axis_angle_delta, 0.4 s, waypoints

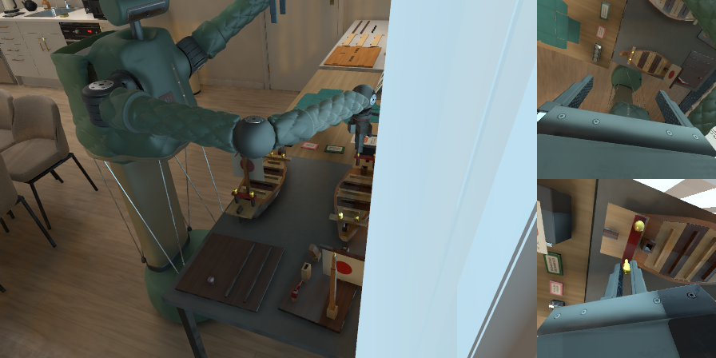R 828 187 149, 0 0 -100, 52 -85 0, 14. L 523 198 623, 0 0 -100, 14 -99 0, 110. Camera 1043 -1044 907, -36 73 -58, 92 39 -8

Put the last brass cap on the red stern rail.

right position: 0.0 0.1 -1.6; gripper: 0.0
left position: 0.0 0.0 0.0
